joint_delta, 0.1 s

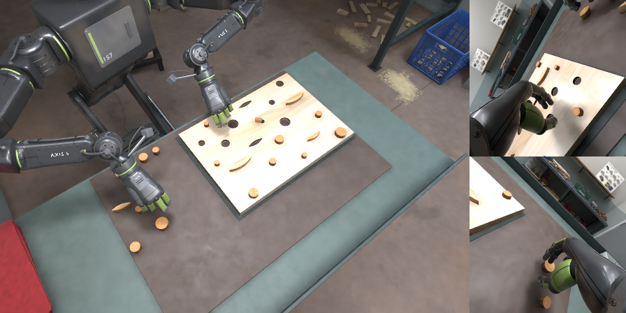R joints 90 59 -101 115 47 -61 71, 516 -236 81, 6 1 -100, 100 -2 6, 33, tips 15 23 124, 24 70 125, 6 71 126, -10 40 66, -21 39 60. L joints 85 42 -97 129 37 -76 62, 443 101 82, 18 18 -97, -88 47 -7, 24, tips 15 -26 125, 24 -66 125, 6 -66 126, -10 -41 66, -21 -39 59. Torso joints 386. Base. Camera 921 -352 937, -34 38 -86, 74 67 0

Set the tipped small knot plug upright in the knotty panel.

R496565500551489477511499t500501500i500500500r500500500l500500500 L520511477488483506423499t500499500i500500500m500500500r500500500l500500500 B500500500
